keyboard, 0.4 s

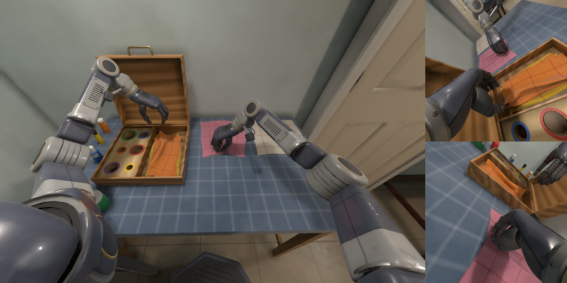R 41 519 450, -2 100 0, -100 -2 5, 0, tips 16 45 121, 21 59 124, 4 59 124, -13 57 122, -28 59 109. L -243 405 512, 0 100 0, -100 0 -10, 41, tips 15 -19 125, 21 -75 125, 4 -75 125, -13 -76 121, -27 -77 110. Base. Head 14 46. Camera 533, 0 72 69, 100 0 0

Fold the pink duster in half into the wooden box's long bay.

R> r12 L> x1
